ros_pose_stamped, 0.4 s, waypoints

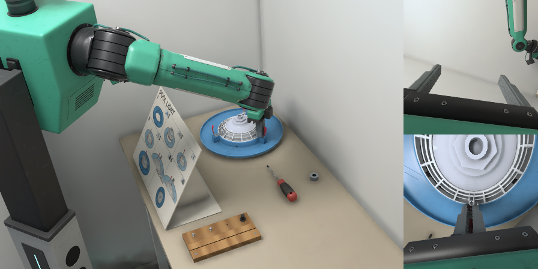R 600 -406 48, 0 0 -100, 100 0 0, 8. L 412 -59 407, 57 -78 27, 14 -23 -96, 110. Base. Camera -864 -1083 1202, 69 44 -58, 47 -88 -10
right_pose: {position: {x: 0.5996, y: -0.4056, z: 0.0479}, orientation: {x: -0.708, y: -0.706, z: 0.002, w: 0.001}}
right_gripper: {position: 0.0076}
left_pose: {position: {x: 0.4120, y: -0.0593, z: 0.4068}, orientation: {x: -0.195, y: 0.574, z: -0.758, w: 0.240}}
left_gripper: {position: 0.1100}
base: {forward: 0.0000, left: 0.0000, turn_left: 0.000}

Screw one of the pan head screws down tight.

right_pose: {position: {x: 0.6019, y: -0.4068, z: 0.0474}, orientation: {x: -0.904, y: -0.427, z: 0.000, w: 0.000}}
right_gripper: {position: 0.0071}
left_pose: {position: {x: 0.4122, y: -0.0593, z: 0.4069}, orientation: {x: -0.195, y: 0.574, z: -0.758, w: 0.240}}
